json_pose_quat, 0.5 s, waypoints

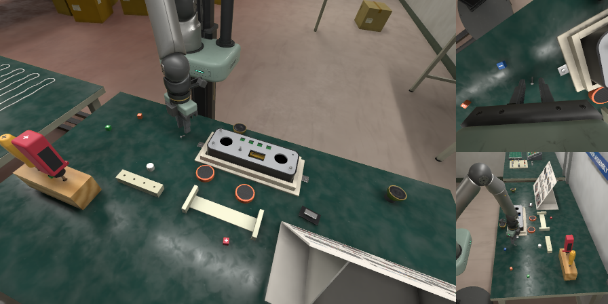R 411 179 36, -1 0 -100, 40 92 0, 28. Base. Camera 888 486 550, -63 -18 -76, -34 94 6
{"arm": {"position": [0.411, 0.179, 0.036], "rotation": [0.004, -0.204, -0.979, 0.000], "gripper": 0.028}, "base": [0.000, 0.000, 0.000]}

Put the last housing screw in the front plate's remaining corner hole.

{"arm": {"position": [0.429, 0.169, 0.004], "rotation": [0.085, -0.276, -0.957, -0.024], "gripper": 0.022}}
